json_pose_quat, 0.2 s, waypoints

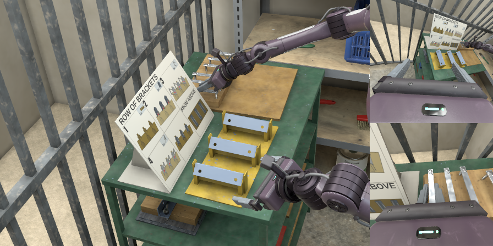R 681 -445 83, 78 -12 -61, -15 -99 0, 15. L 409 283 340, 66 -55 -51, -46 -83 30, 110. Base. Camera 305 1174 1238, 21 -75 -62, -98 -20 -9
{"right": {"position": [0.681, -0.445, 0.083], "rotation": [0.034, 0.896, -0.067, 0.438], "gripper": 0.015}, "left": {"position": [0.409, 0.283, 0.340], "rotation": [0.249, 0.857, -0.143, 0.427], "gripper": 0.110}, "base": [0.000, 0.000, 0.000]}

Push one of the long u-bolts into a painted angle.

{"right": {"position": [0.681, -0.445, 0.102], "rotation": [0.033, 0.896, -0.069, 0.437], "gripper": 0.000}, "left": {"position": [0.409, 0.284, 0.339], "rotation": [0.249, 0.857, -0.143, 0.428]}}
